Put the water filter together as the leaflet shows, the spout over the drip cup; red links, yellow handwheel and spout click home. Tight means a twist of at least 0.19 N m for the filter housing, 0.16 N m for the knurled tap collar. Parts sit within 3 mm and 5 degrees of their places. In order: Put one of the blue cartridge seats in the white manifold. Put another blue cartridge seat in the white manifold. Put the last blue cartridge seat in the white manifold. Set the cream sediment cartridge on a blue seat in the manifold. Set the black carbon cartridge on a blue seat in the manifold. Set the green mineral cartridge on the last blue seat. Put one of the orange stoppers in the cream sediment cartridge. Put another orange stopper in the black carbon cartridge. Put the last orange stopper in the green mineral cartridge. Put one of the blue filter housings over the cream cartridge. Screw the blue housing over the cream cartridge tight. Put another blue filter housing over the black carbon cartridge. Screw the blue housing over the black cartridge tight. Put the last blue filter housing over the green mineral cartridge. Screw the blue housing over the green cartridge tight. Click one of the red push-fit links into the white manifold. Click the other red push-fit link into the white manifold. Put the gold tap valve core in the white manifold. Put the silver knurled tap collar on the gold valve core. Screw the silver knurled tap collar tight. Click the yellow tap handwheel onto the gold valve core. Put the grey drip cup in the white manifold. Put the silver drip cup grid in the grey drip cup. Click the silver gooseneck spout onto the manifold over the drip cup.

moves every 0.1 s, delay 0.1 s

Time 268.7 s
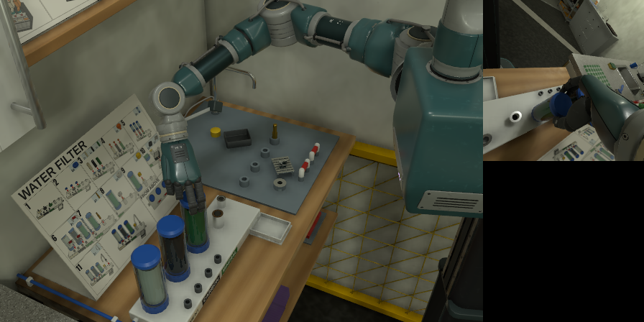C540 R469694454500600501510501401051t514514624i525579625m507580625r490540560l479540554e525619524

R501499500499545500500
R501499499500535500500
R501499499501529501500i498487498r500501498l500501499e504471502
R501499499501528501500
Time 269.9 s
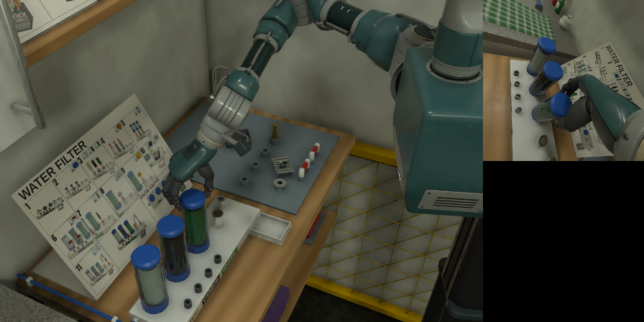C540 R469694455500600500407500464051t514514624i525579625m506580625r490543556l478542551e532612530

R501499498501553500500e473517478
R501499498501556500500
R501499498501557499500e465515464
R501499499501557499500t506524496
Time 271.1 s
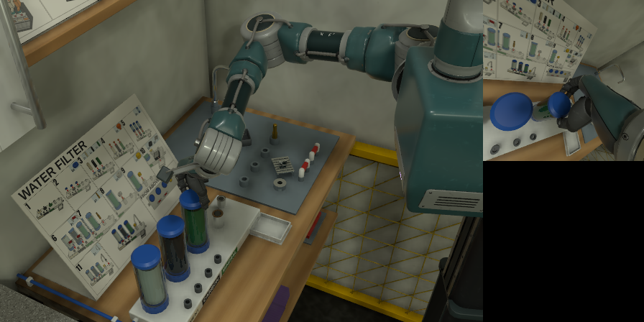C540 R470694455500600500451499587047t505516623i525579625m506577625r490543556l478542551e511627507

R499498496499504500500i500501500m501501500
R499498496499504500500t501499500i500502500m501502500
R501494497t502499500i500502500m501502500
R502487498500501499500t502497500i500504500m500503500e498490499
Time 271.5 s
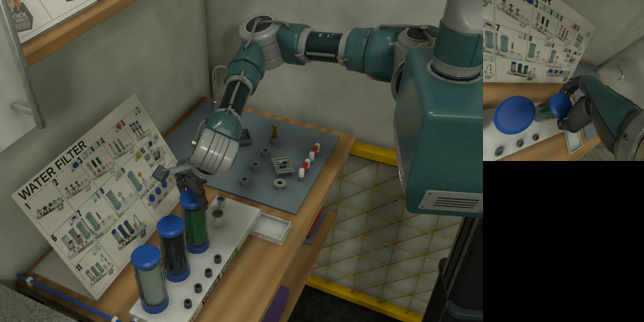C540 R469694454499600500455500589053t504513623i525581625m507580625r490543556l478542551e511627506

R502485499t506490501i500508500m500508500r500498504l501498504e498483501
R502488499t507491501i499508500m500510499r500499504l500499503e498484500
R502493499t507494501i499504500m500506500r500498507l501498505e499490500
Rt505499500r500500504l500500503
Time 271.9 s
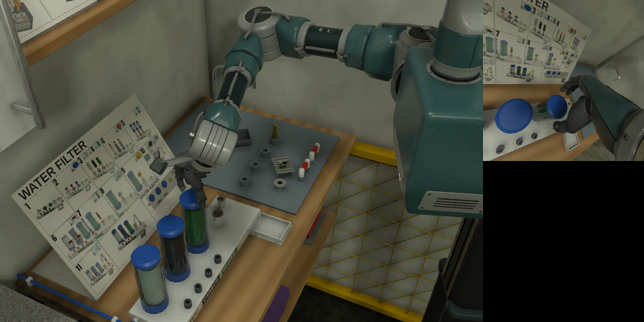C540 R470688454500600500455500590071t511504624i524590625m507590625r490541560l478540555e510621506

Rt503500500r500500503l500500503
Rm500499500r500500502l500500502
Rt501502500i500499500r500499503l501499503
R503493502t501508500i500494500m500493500e501492502
R506484507501499500500t501513500i500488500m500488500e504480508
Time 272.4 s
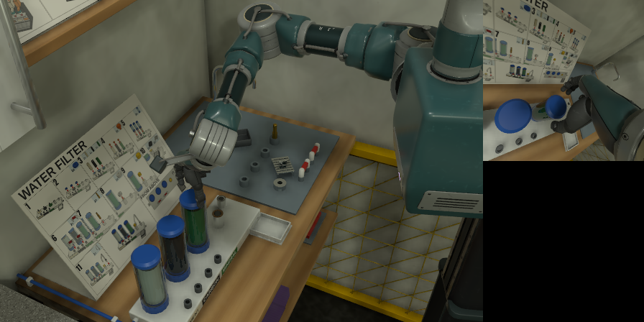C540 R470688454500600500455500590070t514505624i524589625m507590625r490541565l478540558e510621506

R514487519501496501500t500512500i500488500m500488500e513481519
R522499532502493501500t500511500i500488500m500488500e524489533
R529509542502492501500t500503500i499498500m500498500e533498540
R530512544502492501500t500497500i500499500m500499500e539500541
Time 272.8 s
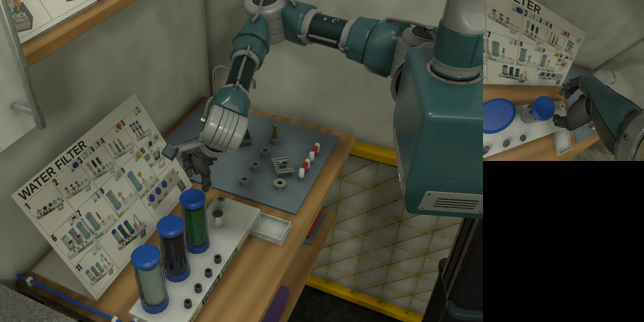C540 R476685465499600502449498586039t515520624i524574626m507574625r490540566l479539560e519614518

R531513543502492501500t500501500i500497500m500497500
R531513541502492501500t500505499i500496499m499496499
R533514541502492501500t500501500i500499500m500499500
R534513541502492502500t500500501i500499500m500499500
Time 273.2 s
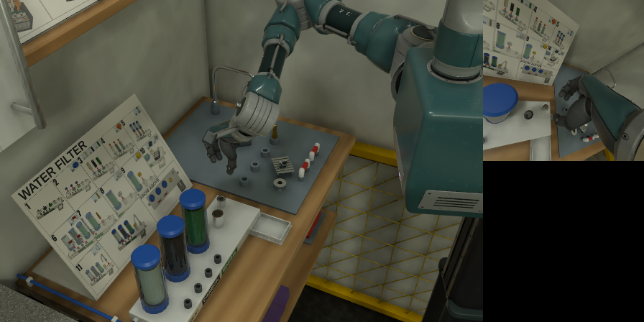C540 R489691484497600504439495579035t515521624i524571625m506572625r490540566l479539560e539615535

R535513540502491502500t500507499i499496499m500496499r500500499l500500499
R535514539502491502500t500502500i500499500m500499500r501500500l501500500
R536514538501492502500l501500500
R537513537501492502500r500500501
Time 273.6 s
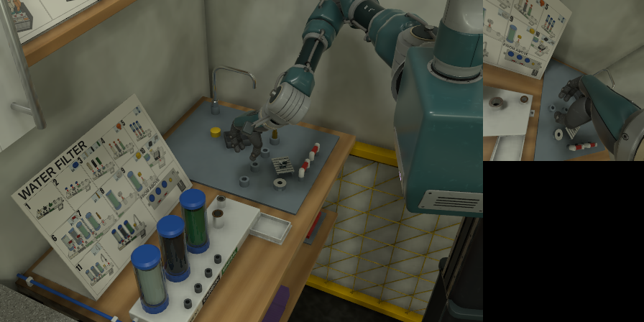C540 R503697502494600506430492571031t515524624i523570625m506570625r490540566l479539559e569618545

R539513536502492502500t500499500
R540513535502492502500e580493494
R542514533502492502500e573486488
R543514531501492502500e562478483
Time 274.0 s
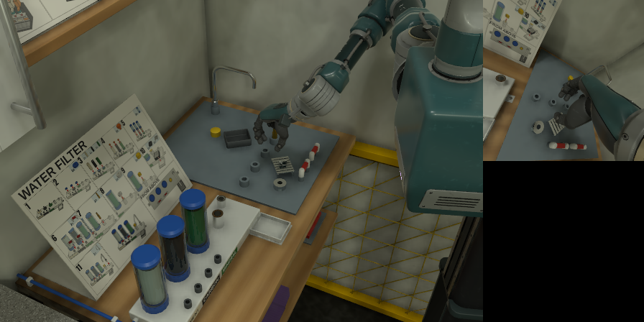C540 R519703518491599507422488562034t515522624i524571625m506571625r490540566l479539559e602615543

R544513530501492502500e554476481
R544513530501492503500e549480478
R543512529501492503500e546486476
R542513528501492502500e544495474
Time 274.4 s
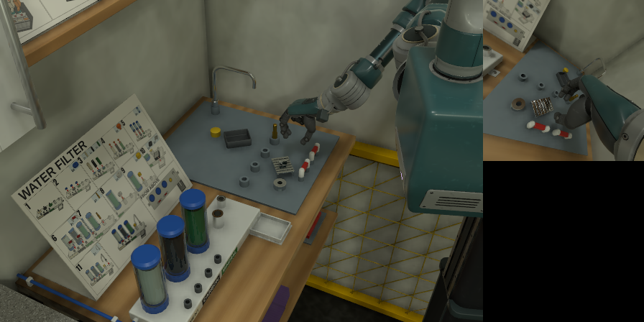C540 R535708529487599508416485553034t515522624i524571625m506571625r490540566l479539559e618608537

R534516522501494501500e535506478
R523519514501496501500e525515484
R511518507500497501500e510517493
R503515502e502514499
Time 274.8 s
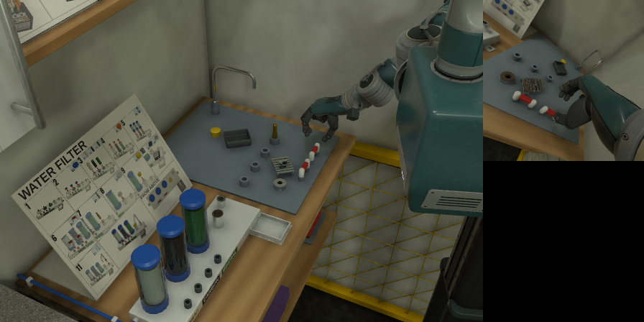C540 R550715539484598508412482544034t515522624i524571625m506571625r490540566l479539559e634611528

R499509499e498510501
Re498505501
hold
hold
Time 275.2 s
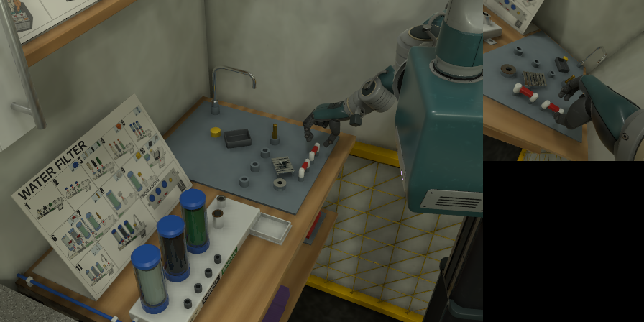C540 R551719540484598507412483543034t515522624i524571625m506571625r490540566l479539559e633613528

hold
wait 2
R498500500
hold
hold
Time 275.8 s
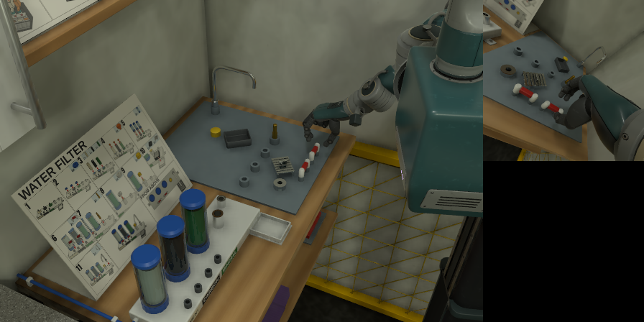C540 R550719540484598507412483543034t515522624i524571625m506571625r490540566l479539559e633613529

hold
R498507500t500503500i500496500m500496500
R497514501t500504500i500495500m500495500
R497518502501501499500t500504500i500495500m500495500e474502519
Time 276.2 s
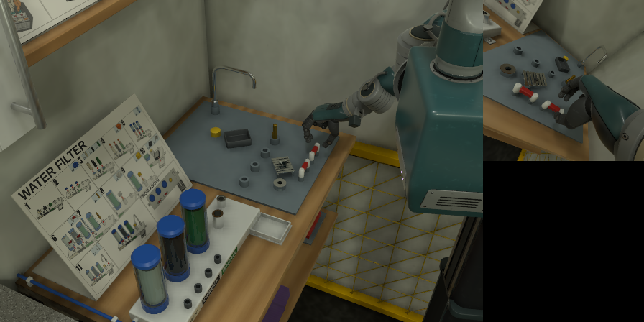C540 R550721540484598507412483544030t515524624i524569625m506569625r490540566l479539559e633614529

R497516502t500504500i500495500m500495500e455489528
R497514500t500503500i500495500m500495500e459491524
R497509499t500503500i500495500m500495500e472497514
R499504498500500500500t500504500i500495500m500495500e485499507
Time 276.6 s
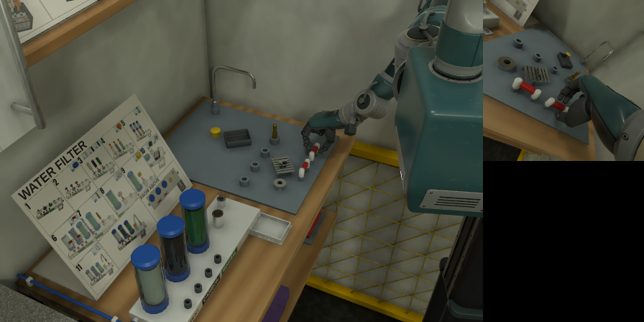C540 R549728541485599508412483544018t515529624i524562625m506562625r490540566l479539559e617613538

R500501498t500504500i500495500m500495500
Rt500504500i500495500m500495500
Rt500504500i500494500m500495500
Rt500501500i500499500m500499500
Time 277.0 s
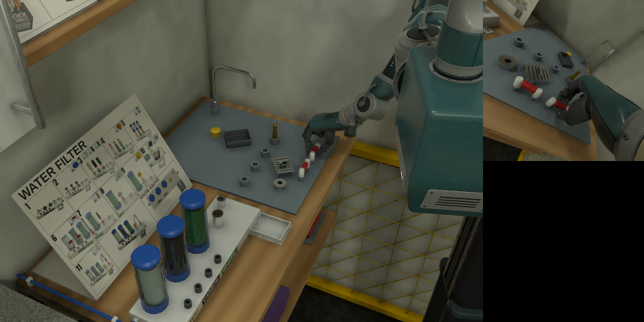C540 R549728541484598508412483544010t515532624i524557626m506557626r490540566l479539559e615613539

Rt501509498i499496498m499496498r500500499l500500499
Rt501517494i498493496m499493496r500500497l500500497
Rt502521492i497490496m499491495
Rr500500497l501500497
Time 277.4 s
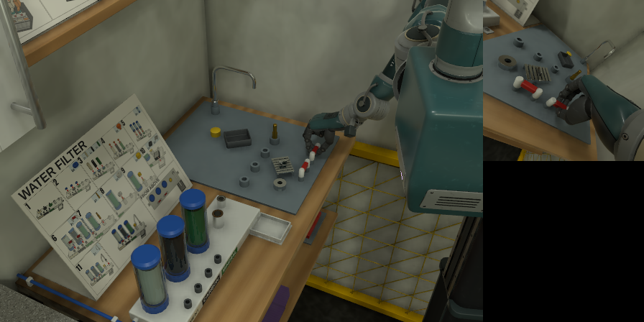C540 R549728541485599508412483544007t515534624i524556625m506556625r490540564l479539557e615613539

Rt502520493i498489496m500490495r500500497l501500497
Ri498488496m500489495r500500497
Rr500500497l500500498
hold
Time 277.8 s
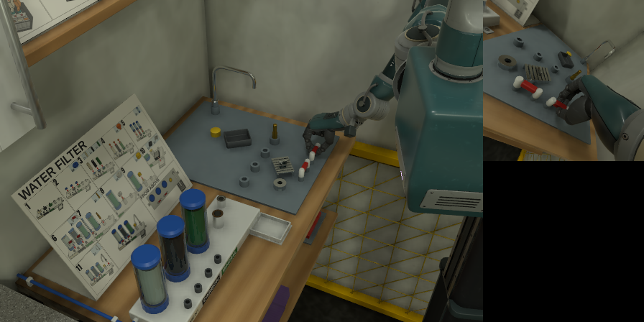C540 R549728541485598508412483544007t515534624i523556626m507556625r490540560l479539554e615613539

Rm499490495r500501497l500501498e492496503
Re484495506
Re481493507
Rt502521492r499501499l500501499e480493507
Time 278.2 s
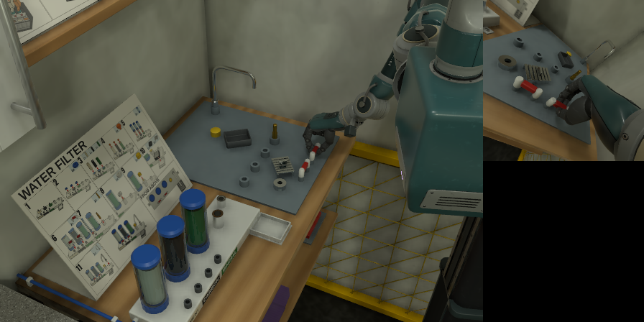C540 R549728541484598508412483544007t515534624i523555626m507556625r490541558l479540552e612611540

Re481494506
Re483495505
R500500499r500501499l500501499e486496504
Re488497503
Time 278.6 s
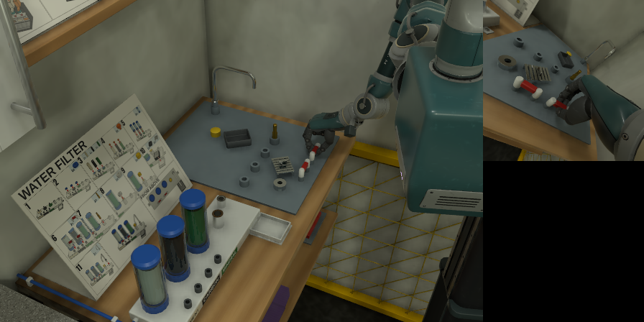C540 R549728541484598508412483544007t515534624i523556626m507556625r490541557l479541552e605609542

Re488497503
hold
Re490498502
hold
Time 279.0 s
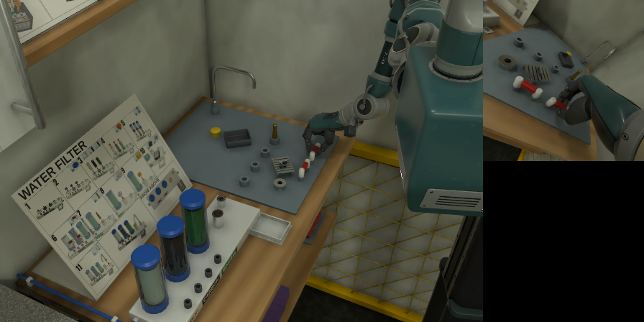C540 R549728541484598508412483544007t515534624i523556626m507556625r490542556l478542551e599608544

Re489498502
hold
R501500499e491500501
Re492500501
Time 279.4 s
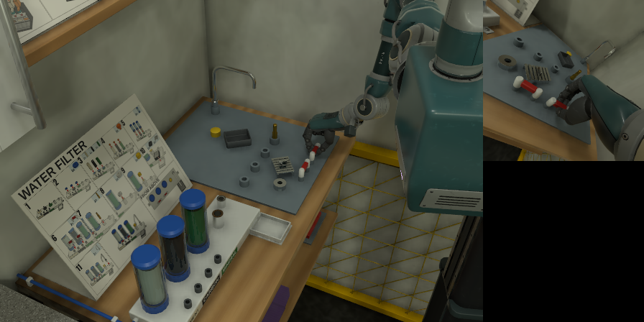C540 R549728541484598508412483544007t515534624i523556626m507556625r490542556l478542551e597607544

Re492500501
Re493500501
Re492501501
hold
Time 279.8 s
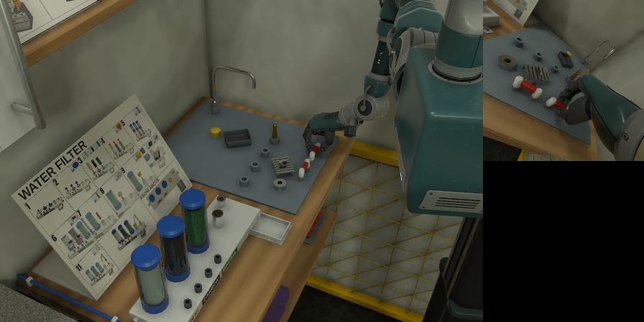C540 R549728541484598508412483544007t515534624i523556626m507556625r490542556l478542551e593607545

Re493500501
hold
hold
hold
